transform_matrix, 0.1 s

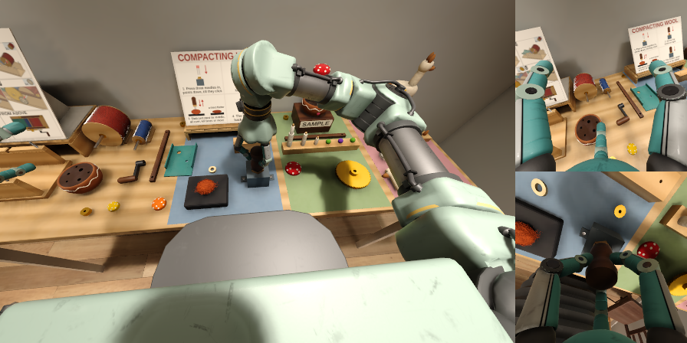R 422 -33 119, 0 0 -100, -9 -100 0, 29, tips 0 -22 146, 20 11 146, -20 12 146. L 384 480 271, 95 -24 -20, -16 -92 35, 142, tips 0 82 147, 71 -41 147, -71 -41 147. Base. Head -5 55. Camera 97 -4 507, 57 -5 -82, -9 -100 0
right matrix: 0.996 -0.089 0.001 0.422 -0.089 -0.996 0.001 -0.033 0.001 -0.001 -1.000 0.119; gripper: 0.029; thumb: 0.000 -0.022 0.146; index: 0.020 0.011 0.146; middle: -0.020 0.012 0.146
left matrix: 0.267 -0.160 0.950 0.384 0.305 -0.921 -0.241 0.480 0.914 0.355 -0.197 0.271; gripper: 0.142; thumb: 0.000 0.082 0.147; index: 0.071 -0.041 0.147; middle: -0.071 -0.041 0.147
base: 0.000 0.000 0.000
head: -0.089 0.956

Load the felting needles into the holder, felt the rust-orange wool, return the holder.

right matrix: 0.927 -0.374 0.000 0.422 -0.374 -0.927 0.000 -0.033 0.000 0.000 -1.000 0.119; gripper: 0.014; thumb: 0.000 0.003 0.132; index: -0.011 -0.006 0.125; middle: 0.010 -0.006 0.125
left matrix: 0.267 -0.160 0.950 0.384 0.305 -0.922 -0.241 0.480 0.914 0.354 -0.197 0.271
